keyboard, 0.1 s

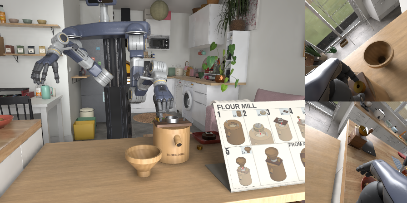R -483 75 988, -1 100 -5, -18 -5 -98, 96, tips 15 -12 123, 21 106 124, 4 106 125, -13 107 122, -28 104 102. L 30 217 872, 0 100 0, -19 0 98, 15, tips 15 -26 124, 15 -68 126, 6 -45 63, -10 -43 56, -22 -42 51. Base. Camera 401, 0 17 99, 100 0 0

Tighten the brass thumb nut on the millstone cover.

L> d3 w7 x1 index 0 -1 0 middle 0 0 1 ring 0 0 1 little 0 1 1
